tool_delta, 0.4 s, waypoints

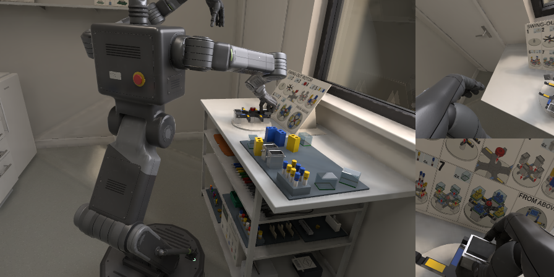R 344 469 1419, 0 96 28, 100 -2 7, 19, tips 15 23 124, 15 69 125, 6 45 62, -10 43 56, -22 42 51. L 47 29 1421, 0 100 0, -43 0 -90, 96, tips 15 12 123, 21 -106 124, 4 -106 125, -13 -107 122, -28 -104 102. Base. Camera 1367, 2 41 91, 100 -4 0

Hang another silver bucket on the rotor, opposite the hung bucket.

R500500502500500500505t500497500i500504500m500499501r500500500l500500500 L500500500 B500500500
